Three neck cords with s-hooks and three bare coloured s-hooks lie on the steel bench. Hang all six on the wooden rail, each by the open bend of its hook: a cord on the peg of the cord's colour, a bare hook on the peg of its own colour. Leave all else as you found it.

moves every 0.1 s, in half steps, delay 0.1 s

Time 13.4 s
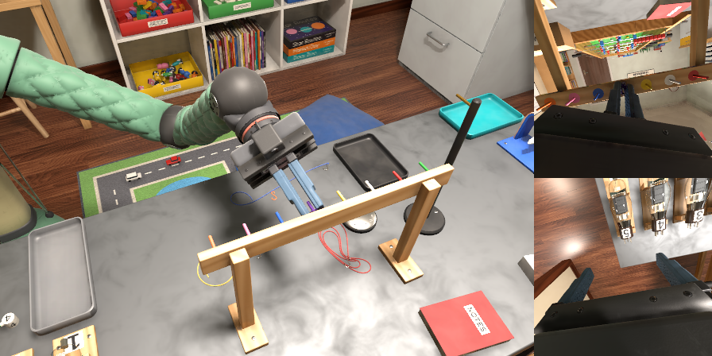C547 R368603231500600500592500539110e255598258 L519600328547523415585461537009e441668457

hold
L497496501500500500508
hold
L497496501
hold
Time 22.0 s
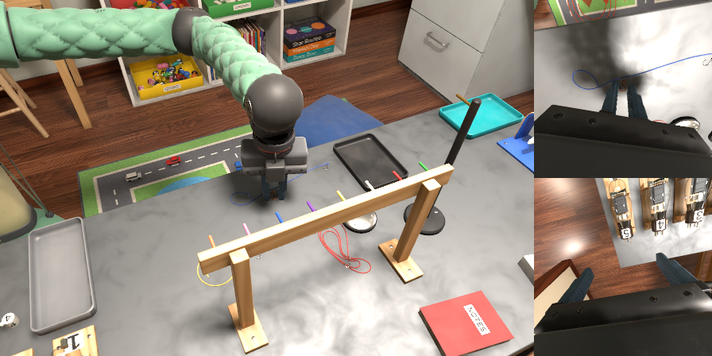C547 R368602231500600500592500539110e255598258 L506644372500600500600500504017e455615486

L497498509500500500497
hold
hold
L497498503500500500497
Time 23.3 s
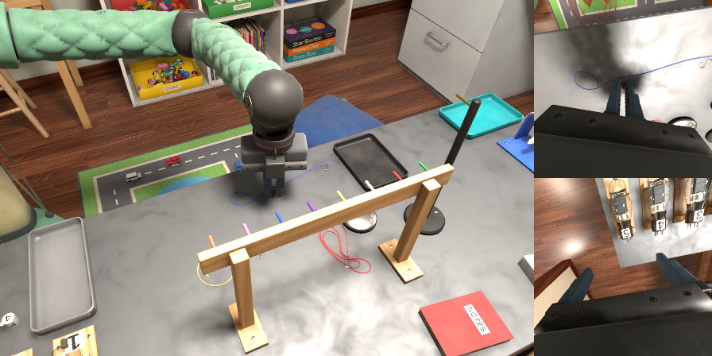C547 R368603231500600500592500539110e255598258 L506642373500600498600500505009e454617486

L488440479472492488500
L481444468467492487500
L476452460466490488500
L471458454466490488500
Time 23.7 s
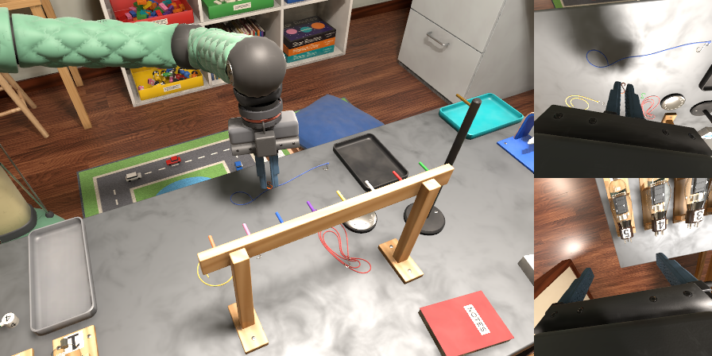C547 R367602231500600500592500539110e255598258 L504630368510597478599493512009e452625486

R497498501 L470460452466492488500e493530496
L468460451465492490500e492532493
L468460451465492490500
L468460451465492490500
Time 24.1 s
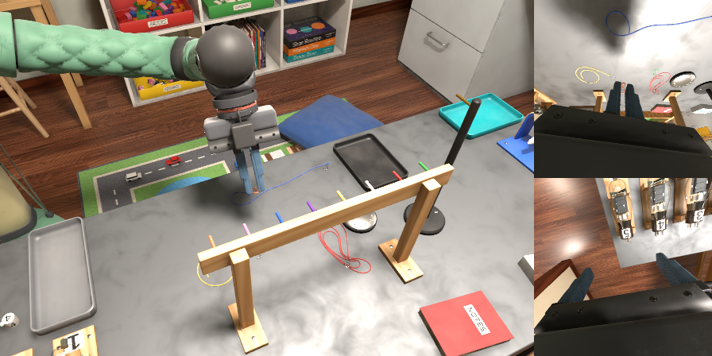C547 R367602231500600500592500539110e255598258 L497622357519587455597490521009e450634485

L467462453465492490500
L467460453463492492500
L469460454463494492500
L469458454465494492500
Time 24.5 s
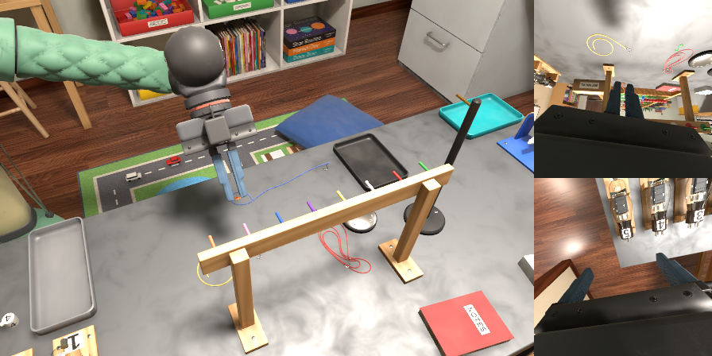C547 R367603231500600500592500539110e255598258 L491614346528571436595490530009e447644482

L467458453464494494500
L467456453462494493500
L470460452462496493500
L476460447462496493500
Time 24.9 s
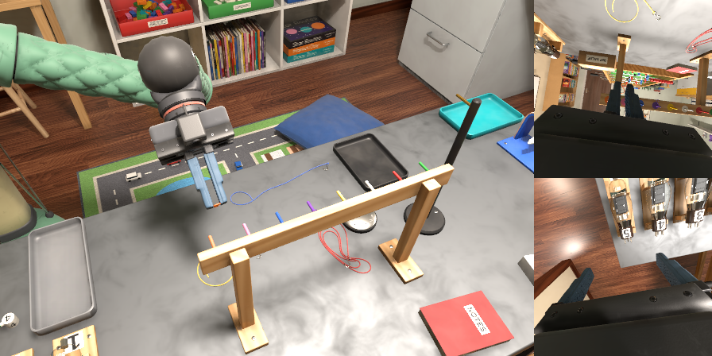C547 R367603231500600500592500539110e255598258 L485606336534551421593494536009e445654477

L484464448464496494500
L493476458470498494500
L503488467478498497500
L507492479488498498500
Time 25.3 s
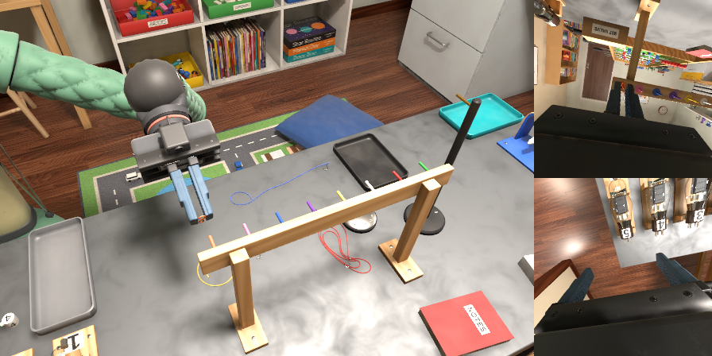C547 R367603231500600500592500539110e255598258 L483600325538529412592499539009e441664468

L505494485
L501496490
L501496492
hold
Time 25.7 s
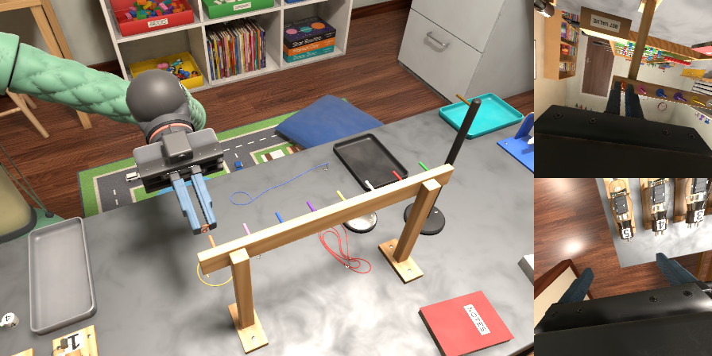C547 R367603231500600500592500539110e255598258 L484600322538526411592500540009e441666465

L501496498
hold
hold
hold
L501498498
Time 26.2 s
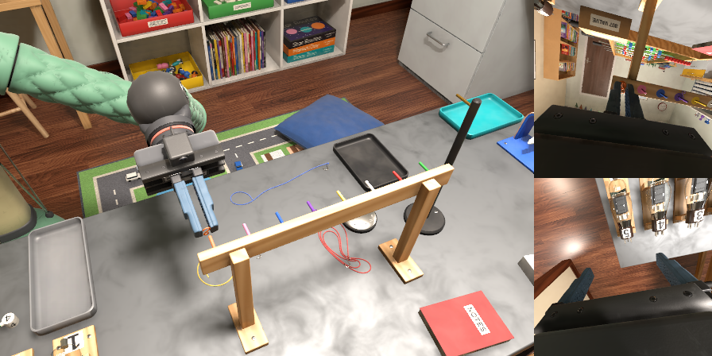C547 R367603231500600500592500539110e255598258 L484600321538526411592500540009e441666464

L504500493
L503500492
L500498494
L499496496
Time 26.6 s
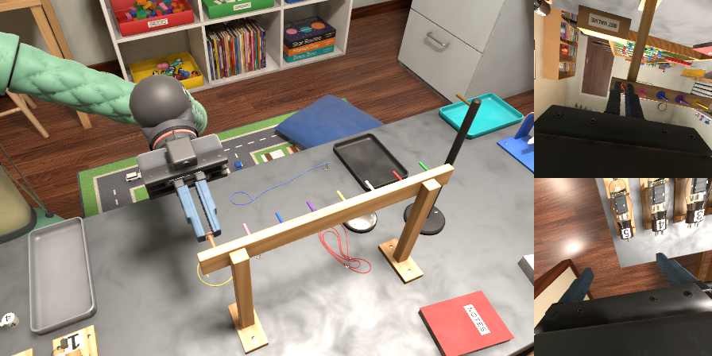C547 R367603231500600500592500539110e255598258 L485601320538526411592500540009e442665463

L499494496
L502494494
L503496492
L503498491
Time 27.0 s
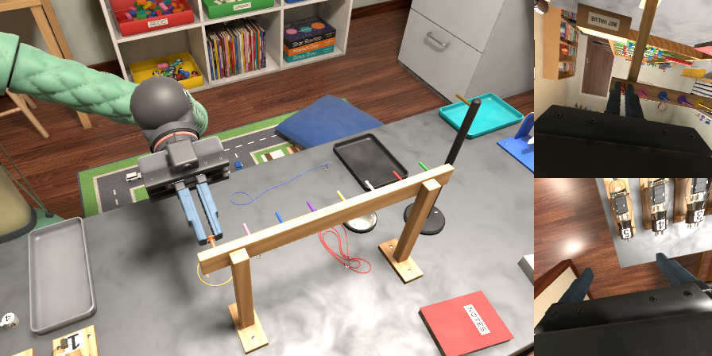C547 R367603231500600500592500539110e255598258 L486600318538526411592500540009e442665462

L502496488
L503496486
L504496489500500500497
L502496494
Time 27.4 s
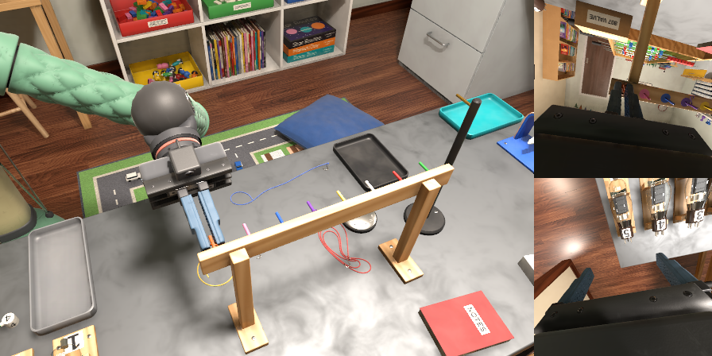C547 R367603231500600500592500539110e255598258 L487601315538526411592500540007e443664460

L497496501
hold
hold
L497496501500500500507
hold
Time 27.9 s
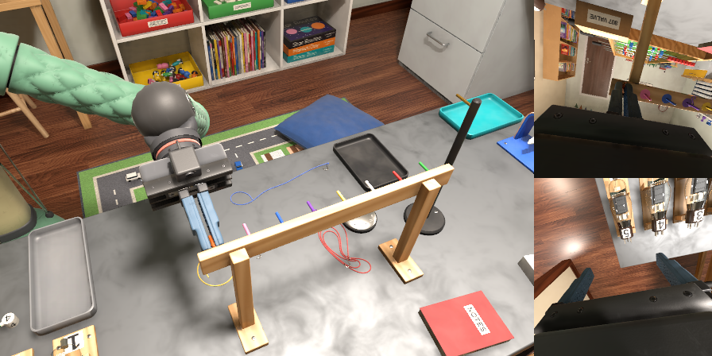C547 R368603231500600500592500539110e255598258 L487600315538526411592500539005e444664460

L497496501500500500513
hold
hold
hold
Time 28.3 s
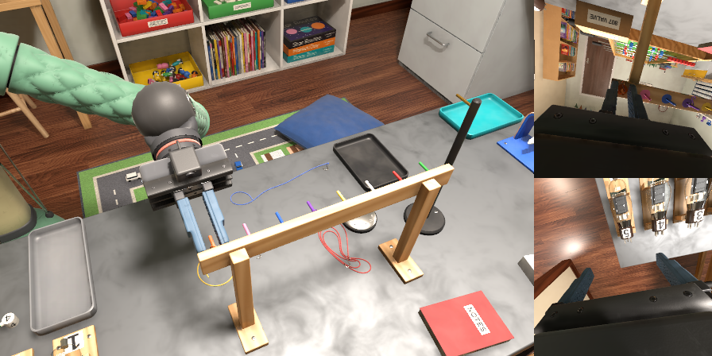C547 R367603231500600500592500539110e255598258 L487601315538527411592500539018e444663460

hold
L489496526
L483500549502500501500
L493508559514500503500
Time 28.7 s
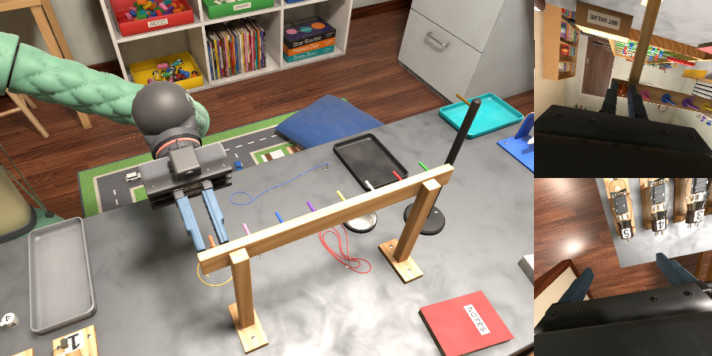C547 R367603231500600500592500539110e255598258 L487601317538527411592500539018e443664461

L508516556526502505500
L522524548533502507500
L533530539535502510500
L539530534537504510500
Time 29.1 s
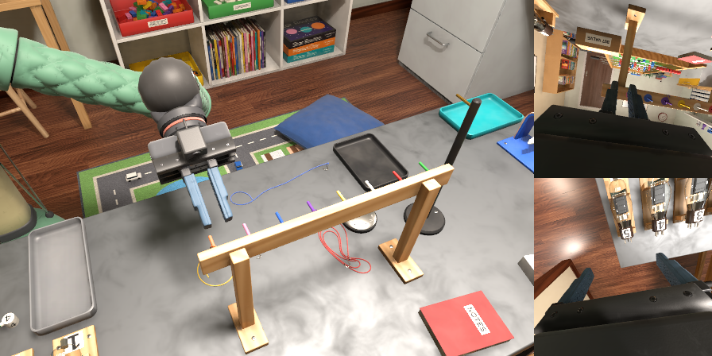C547 R367602231500600500592500539110e255598258 L488605328536542417592497538018e444658471

L539528534537504510500
L539526534537504510500
L540528533537504510500
L539528534537504510500
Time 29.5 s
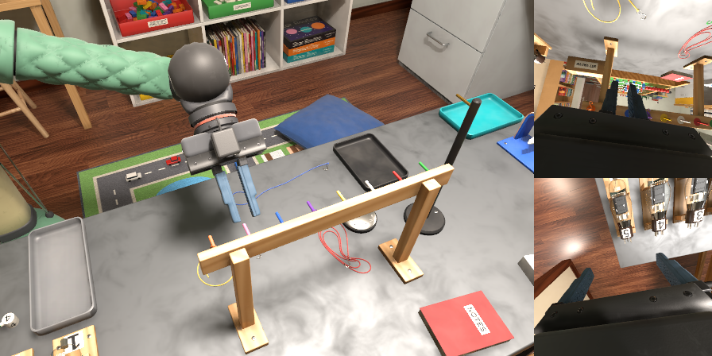C547 R368603231500600500592500539110e255598258 L497612335530565430594495535018e450643476

L539526534537504510500
L539526534537504510500
L537524534535506510500
L528518529527504509500
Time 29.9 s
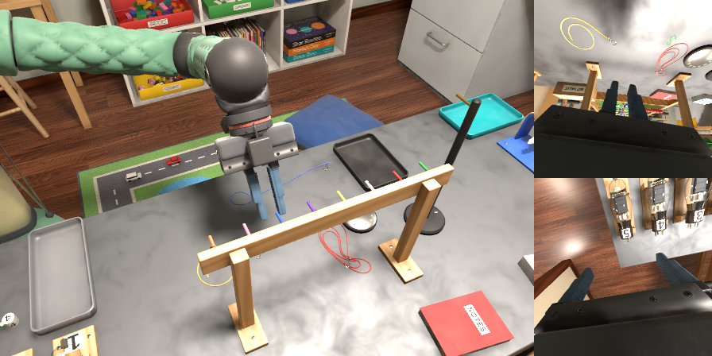C547 R367603231500600500592500539110e255598258 L507619342522584450595493530018e455624478

L521514526523502508500
L517512525521502507500e513448487
L521512526519504506500e511480474
L523514525519504506500e510518457
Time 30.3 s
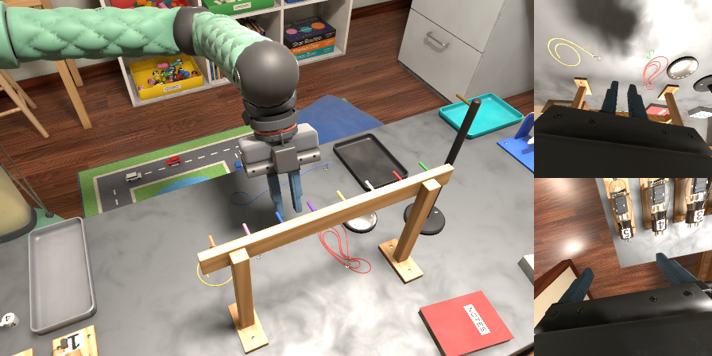C547 R367602231500600500592500539110e255598258 L513623347515593466596494526018e458610478

L523516525523504508500e509546442
L523520525525504508500e510552434
L527526526528506510500
L523532525530506510500
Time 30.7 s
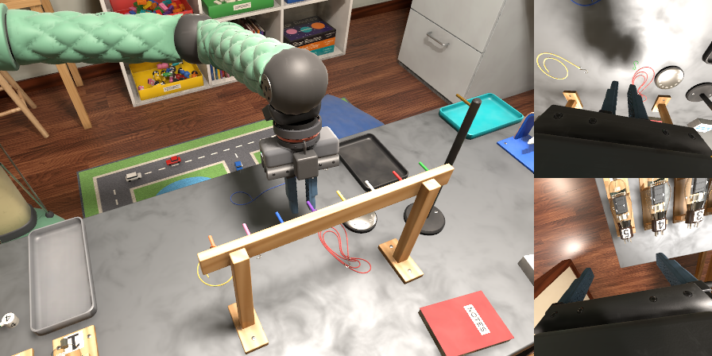C547 R368603231500600500592500539110e255598258 L519628352508598481597496523018e460613471

L514532520527504509500e509520444
L504528512517502506500e505508466
L499518508508502503500e503508478
L499514504
